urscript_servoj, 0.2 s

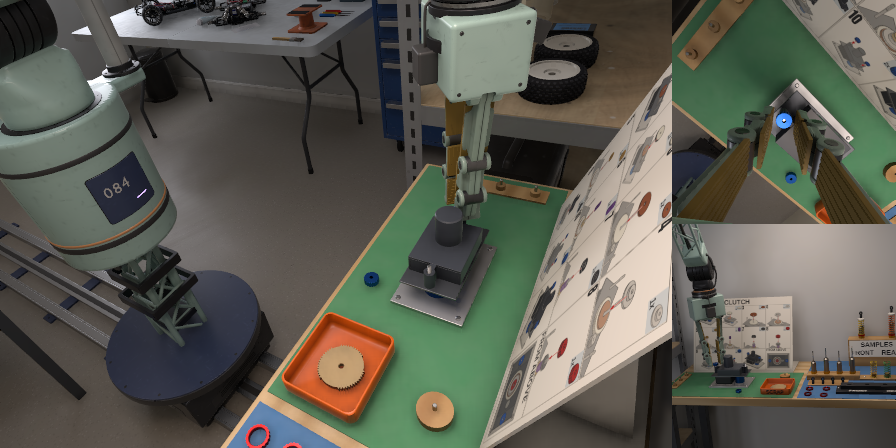R joints -7 45 95 -3 40 152, 854 90 100, 0 -3 -100, 60 -80 3, 29. Torso joints 167. Camera 998 -371 475, -48 60 -65, 84 51 -15
servoj([-0.1230, 0.7885, 1.6550, -0.0522, 0.7009, 2.6550])
rq_move(214)
set_torso([0.167])

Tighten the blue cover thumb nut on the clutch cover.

servoj([-0.1246, 0.7881, 1.6507, -0.0577, 0.7098, 2.3110])
